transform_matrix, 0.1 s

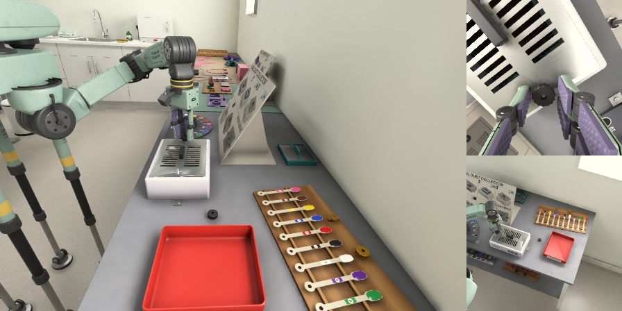R 625 63 97, 0 0 -100, -89 45 0, 31. Base. Camera 830 -598 415, -6 86 -50, 99 10 5
matrix: -0.447 -0.895 -0.001 0.625 -0.895 0.447 0.002 0.063 -0.001 0.002 -1.000 0.097; gripper: 0.031
base: 0.000 0.000 0.000

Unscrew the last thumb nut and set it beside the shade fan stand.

matrix: -0.809 -0.588 -0.001 0.625 -0.588 0.809 0.001 0.063 0.000 0.001 -1.000 0.097
